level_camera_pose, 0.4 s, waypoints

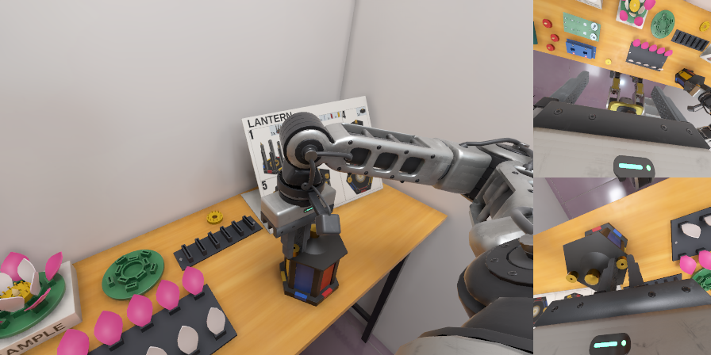R 50 350 303, 0 100 0, -86 0 -51, 18. L -336 14 103, 0 100 0, 78 0 63, 110. Base. Camera 484, 0 55 83, 100 0 0
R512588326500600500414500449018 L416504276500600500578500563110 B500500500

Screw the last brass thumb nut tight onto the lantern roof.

R513588326500600500406500534000
